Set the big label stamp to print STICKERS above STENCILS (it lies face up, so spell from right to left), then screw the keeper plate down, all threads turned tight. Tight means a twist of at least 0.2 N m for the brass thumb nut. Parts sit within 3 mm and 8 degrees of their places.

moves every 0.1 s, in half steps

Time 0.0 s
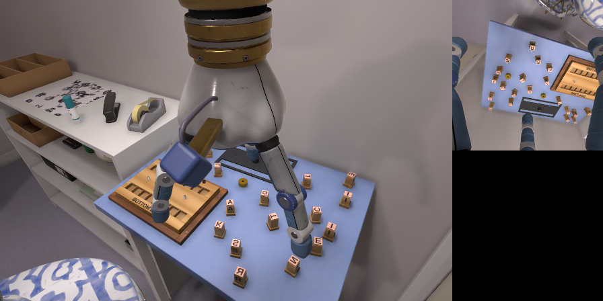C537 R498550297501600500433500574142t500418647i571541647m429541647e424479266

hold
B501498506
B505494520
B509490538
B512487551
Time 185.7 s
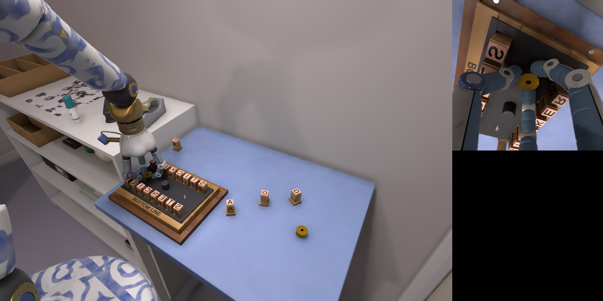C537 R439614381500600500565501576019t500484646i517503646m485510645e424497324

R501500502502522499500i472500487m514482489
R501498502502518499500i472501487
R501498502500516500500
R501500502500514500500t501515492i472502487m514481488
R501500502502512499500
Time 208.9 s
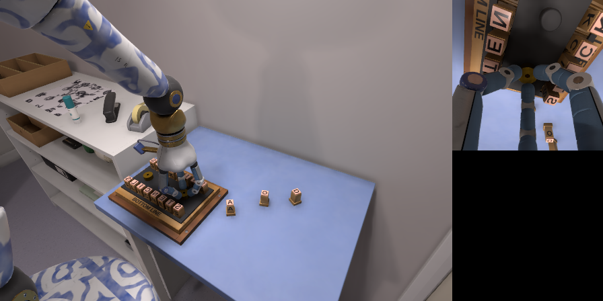C537 R467611362499600500579500561017t500483647i514508646m486509646e434490315

R500506500500620497500e462512517
R500506500502618499500
R500506500502620499500i500500501
R501506502500620500500m500499500
R500506500500620500500
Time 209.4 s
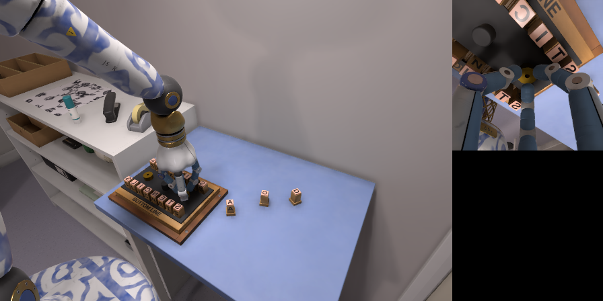C537 R466611362499600500591501458017t500483647i514508647m485509646e425493319

R501506502499620498500e456522522
R501504502499618498500
R501504502502618499500
R501506502502620499500
R501504502502620499500e452536524
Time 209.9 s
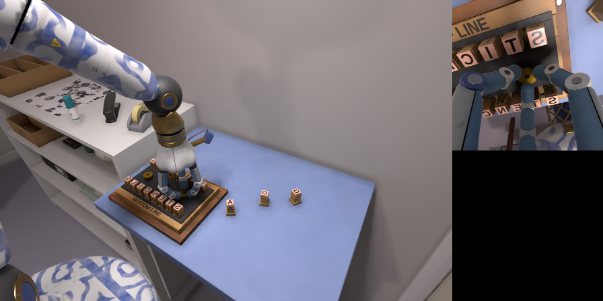C537 R466611362500600500504500400017t500483647i514508647m485509647e415499324

R501504502500610500500i501500500m501499500
R501504502500570500500m501498500
R501504502499526498500
Ri501499500
hold
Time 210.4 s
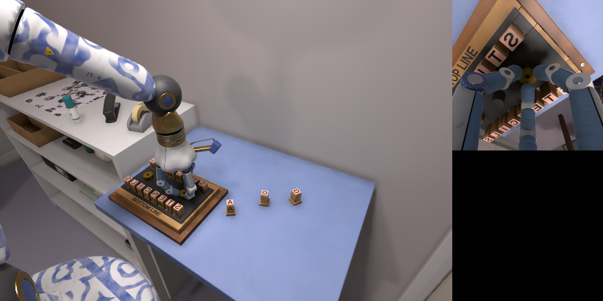C537 R466611362500600499463499407017t500484647i514508647m485509647e409503326

Ri501499500
R501498502502494499500m501497500
R501492502502478499500
R501492502500440500500
R500496500498406501500m502498499
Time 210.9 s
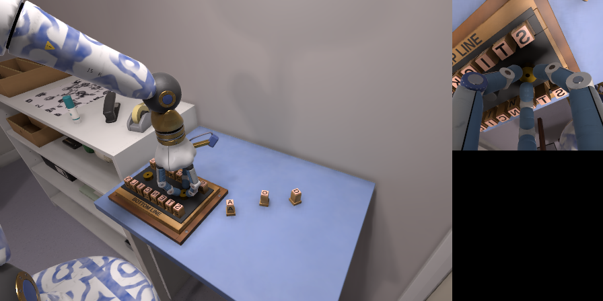C537 R467610362500600500495500400016t500484647i515508647m486506647e411501325

R500498500498390501500i499501500m500501499
R500500500500386500500m500502500
R500500500501384502500
R500500500501386502500e537480484
R500500500500386500500
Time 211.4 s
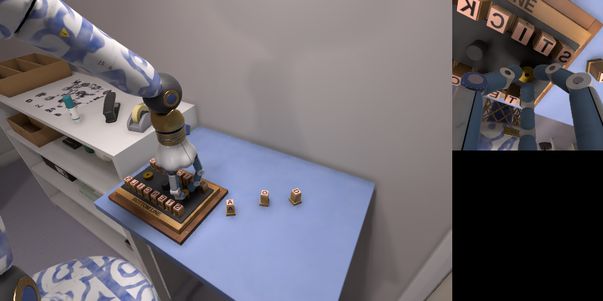C537 R466610362500600500585500448016t500484647i514509647m486508647e422494320

R500500500500384500500
R500498500498386501500
R500498500498388501500
R500500500500386500500
R500500500500386500500
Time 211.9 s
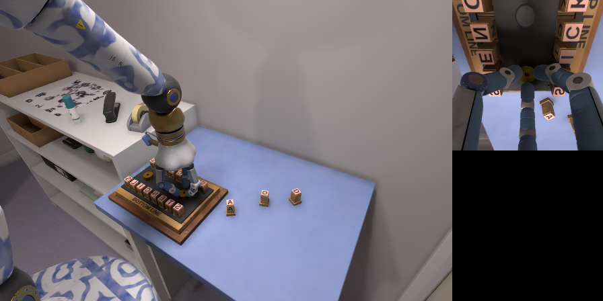C537 R467610362500600500591500541016t500484647i514509647m486508647e431491316

R499500498498386501500e525494492
R500500500498386501500
R500500500498384501500
R500500500500386500500
R500500500501386502500
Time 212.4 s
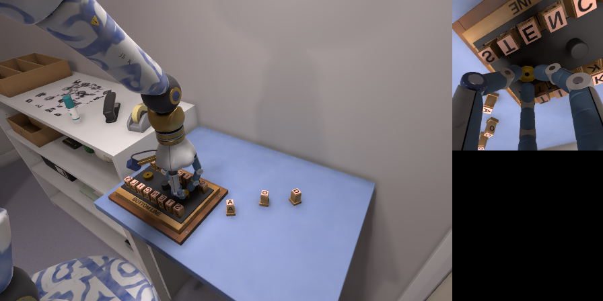C537 R466610362501600500496500600016t500484647i514509647m486508647e438489313

R499500498500386503500e520498493
R500500500498386501500
R500500500500386500500
R500502500500386500500
R500504500500396500500
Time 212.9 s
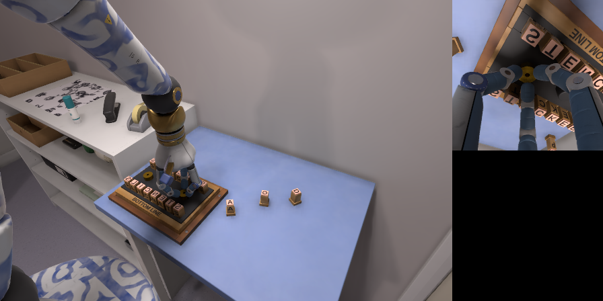C537 R466610362500600500410500544016t500484647i514509647m486508647e444489311

R500508500500440500500
R500510500500494500500
R500508500500554500500t500499500i501499500
R500508500500596500500
R502508499500616500500
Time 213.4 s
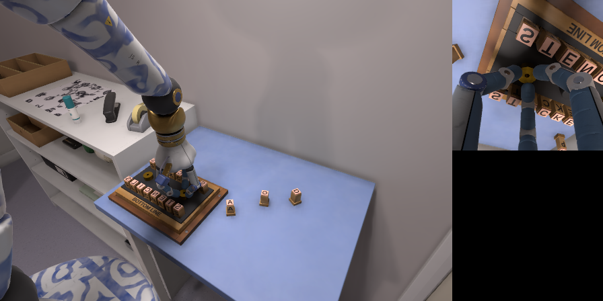C537 R467611362500600500427500569017t500484646i515508646m486509647e444489312

R502506499500620500500i500500501e471506515
R499506498500618500500m499499500
R499506498500618500500t500499501
R502506499500620500500
R500506500499620498500
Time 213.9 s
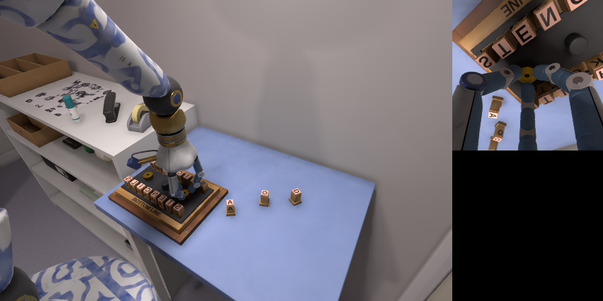C537 R467611362500600500528500596017t500483646i514508646m486508647e437490314

R499506498499620498500i500500501
R499506498500620500500
R500506500500620500500e465512517
R500506500500620500500
R500506500500620497500
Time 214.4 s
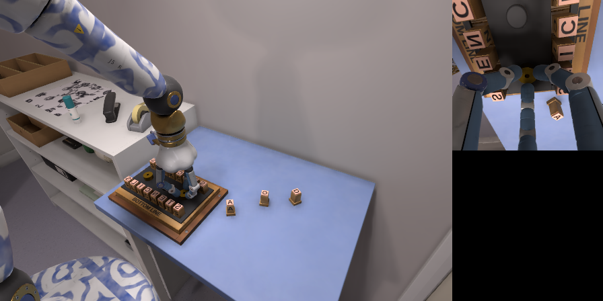C537 R467611362500600500598500518017t500484647i514508647m485508647e429492317

R500506500500620497500m500499499
R500506500500620500500i501500501
R500506500500622500500
R500506500502620499500m501499500e454524524
R498506501502620499500
